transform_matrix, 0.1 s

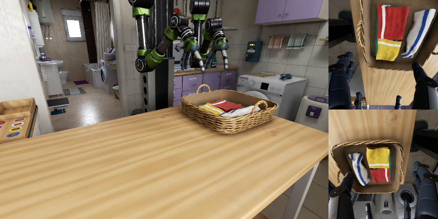R 427 -104 1144, 3 19 -98, -100 1 -3, 126, tips 0 -75 145, 12 73 146, -12 74 147. L 428 62 1144, 3 -15 -99, 100 0 3, 126, tips 0 75 145, 12 -74 146, -12 -74 147. Base. Camera 1115 -705 1263, -79 49 -36, 53 85 0
right matrix: -0.001 -1.000 0.031 0.427 -0.981 0.007 0.192 -0.104 -0.192 -0.030 -0.981 1.144; gripper: 0.126; thumb: 0.000 -0.075 0.145; index: 0.012 0.073 0.146; middle: -0.012 0.074 0.147
left matrix: 0.007 0.999 0.031 0.428 0.988 -0.002 -0.153 0.062 -0.153 0.032 -0.988 1.144; gripper: 0.126; thumb: 0.000 0.075 0.145; index: 0.012 -0.074 0.146; middle: -0.012 -0.074 0.147
base: 0.000 0.000 0.000

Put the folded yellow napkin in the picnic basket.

right matrix: 0.000 -0.999 0.036 0.421 -0.983 0.007 0.186 -0.111 -0.186 -0.036 -0.982 1.153; index: 0.012 0.074 0.146
left matrix: 0.008 0.999 0.039 0.422 0.988 -0.002 -0.157 0.069 -0.156 0.040 -0.987 1.153; index: 0.012 -0.073 0.147
